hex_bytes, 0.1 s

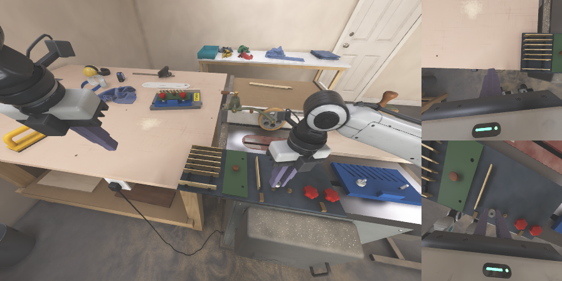R 211 402 229, 0 100 0, 99 0 11, 20. L -260 262 256, 0 95 31, 100 0 0, 0. Base. Head 0 44. Camera 1375, 0 69 72, 100 0 0

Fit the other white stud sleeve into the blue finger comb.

7EB869767800800800FFF800800800800800800FF3800800800800800
